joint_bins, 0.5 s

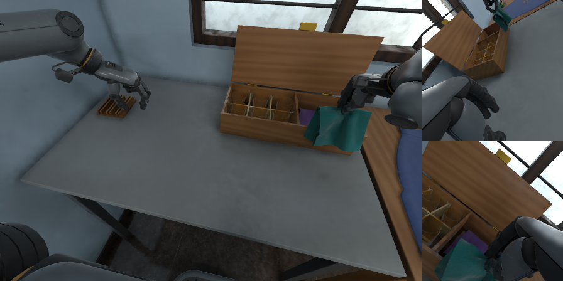R joints 92 94 -94 126 60 -52 69, 596 -264 180, 11 1 -99, 99 -3 11, 0, tips 17 43 122, 24 58 125, 6 56 124, -14 43 57. L joints 108 102 -109 109 133 -54 -47, 525 336 154, -1 0 -100, -52 86 1, 31, tips 17 -23 123, 26 -70 125, 6 -70 125, -13 -41 67. Torso joints 536. Base. Head 12 49. Camera 127 16 508, 65 13 -75, 20 -98 0

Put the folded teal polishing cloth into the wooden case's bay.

128 113 118 109 119 138 132 0 128 128 128 128 128 128 128 128 128 128 128 128 128 128 128 128 128 128 128 81 128 128 128 128 128 128 128 128 128 128 128 128 127 128 128 128 128 128
